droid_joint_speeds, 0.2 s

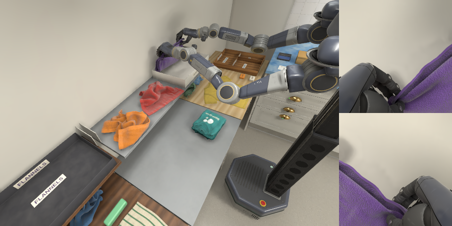R joints 12 66 -42 48 31 -25 8, 824 -104 494, 64 17 -75, 72 20 66, 5, tips 17 40 122, 21 60 126, 4 59 125, -13 55 122, -27 57 109. L joints 12 67 -45 47 28 -24 14, 824 89 494, 64 -17 -75, -72 19 -66, 4, tips 17 -41 123, 21 -60 126, 4 -60 126, -13 -54 121, -27 -56 109. Torso joints 810. Base. Camera 225 881 978, 43 -56 -71, -84 -54 -8

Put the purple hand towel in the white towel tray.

[0.05, -0.11, -0.02, 0.16, -0.04, -0.24, 0.04, 0.99, 0.000, 0.000, 0.000, 0.000, 0.000, 0.000, 0.000, 0.000, 0.000, 0.000, 0.000, 0.000, 0.000, 0.000, 0.000, 0.05, -0.07, -0.06, 0.16, -0.02, -0.28, 0.02, 1.00, 0.000, 0.000, 0.000, 0.000, 0.000, 0.000, 0.000, 0.000, 0.000, 0.000, 0.000, 0.000, 0.000, 0.000, 0.000, -0.001, 0.000, 0.000, 0.00]
